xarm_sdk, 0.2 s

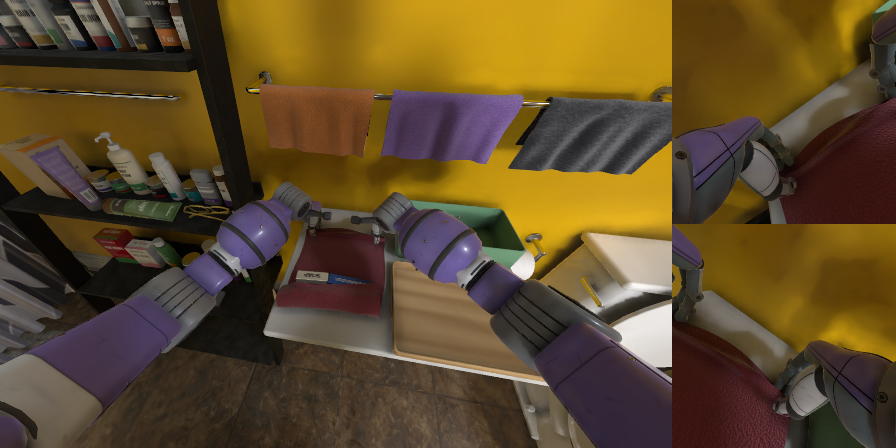R 654 -36 18, 1 0 -100, 100 0 1, 9, tips 15 34 125, 24 59 126, 6 57 126, -10 40 66. L 657 161 17, 0 0 -100, -100 0 0, 17, tips 15 -29 124, 24 -60 126, 6 -62 126, -10 -40 66. Base. Head 9 45. Camera 174 13 534, 70 11 -70, 16 -99 0
right.set_servo_cartesian([654.3, -36.4, 17.8, 179.7, -0.2, 90.2])
right.set_gripper_position(82)
right.move_thumb(14.8, 33.7, 125.1)
right.move_index(24.0, 59.0, 125.6)
right.move_middle(6.4, 57.0, 125.9)
right.move_ring(-9.8, 40.4, 65.7)
left.set_servo_cartesian([657.3, 160.8, 17.5, -179.9, -0.1, -90.0])
left.set_gripper_position(151)
left.move_thumb(15.3, -29.3, 124.3)
left.move_index(24.1, -60.5, 125.6)
left.move_middle(6.2, -62.3, 125.6)
left.move_ring(-10.0, -40.2, 66.2)
base.move(0.0, 0.0, 0.0)
head.move(9.2, 44.6)

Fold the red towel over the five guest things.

right.set_servo_cartesian([650.3, -37.0, 15.8, 179.9, -0.1, 90.1])
right.set_gripper_position(0)
right.move_thumb(14.8, 40.6, 124.6)
right.move_index(24.0, 53.0, 125.6)
right.move_middle(6.3, 51.0, 125.4)
right.move_ring(-9.8, 40.7, 65.3)
left.set_servo_cartesian([653.9, 161.4, 16.5, -180.0, -0.1, -90.0])
left.set_gripper_position(72)
left.move_thumb(15.4, -33.8, 124.8)
left.move_index(24.1, -54.4, 125.6)
left.move_middle(6.2, -56.8, 125.5)
left.move_ring(-9.9, -39.9, 66.4)
base.move(0.0, -0.1, 0.0)
head.move(9.3, 44.6)
